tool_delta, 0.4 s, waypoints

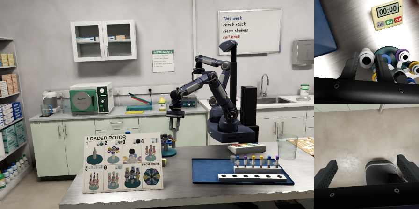R 410 267 2613, -1 96 28, 100 0 7, 110. L 92 480 1613, -12 97 -22, -87 0 48, 31. Base. Camera 690, -1 19 98, 100 4 0

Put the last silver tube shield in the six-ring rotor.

R500500500 L471558503498500506496 B500500500
